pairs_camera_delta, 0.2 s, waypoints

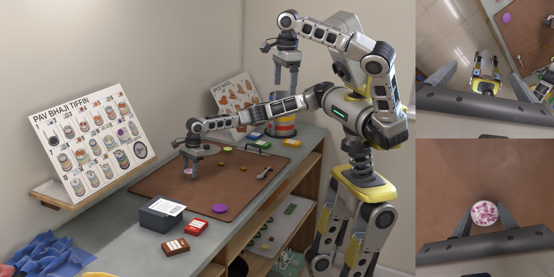R -78 147 1987, -11 95 28, -66 -29 70, 51. L 248 -170 1505, 0 92 38, -26 -37 89, 110. Base. Camera 928, 0 -92 -38

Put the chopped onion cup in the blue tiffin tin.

R: position x=+4 y=-40 z=-11 rotation rx=-0.1 ry=+0.0 rz=+0.2 grip=-10 | L: position x=+0 y=+0 z=+0 | base forward=+0 left=+0 turn_left=+0.0
